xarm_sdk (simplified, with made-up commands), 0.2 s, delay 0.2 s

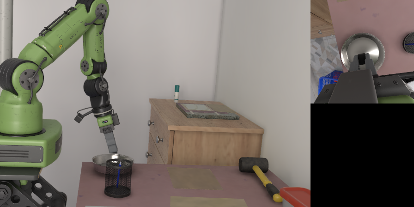R 306 179 87, 30 0 -95, 2 -100 1, 20. Camera 247 -1250 493, 14 98 -17, 99 -13 7
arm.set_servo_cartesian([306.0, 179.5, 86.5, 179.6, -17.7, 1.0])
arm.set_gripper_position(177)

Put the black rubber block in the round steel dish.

arm.set_servo_cartesian([305.6, 180.2, 46.8, 179.7, -17.7, 1.0])
arm.set_gripper_position(0)
